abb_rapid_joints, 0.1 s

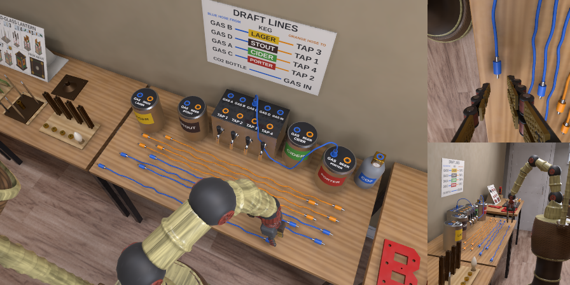R joints 29 11 47 98 -28 21 88, 436 -279 850, -1 -19 -98, 100 -3 0, 32. Torso joints 253. Base. Camera -8 -294 2242, 46 26 -85, 41 -91 -6
MoveAbsJ [29.2,11.4,47.1,97.6,-28.1,20.9,88.5], vmax, fine, tool0;
g_MoveTo 31.8;
Set_torso [253.3];
Set_base [0.0,0.0,0.0];

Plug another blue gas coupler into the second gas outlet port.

MoveAbsJ [28.3,11.4,48.5,97.2,-29.4,20.2,90.6], vmax, fine, tool0;
Set_base [0.2,-0.2,0.0];
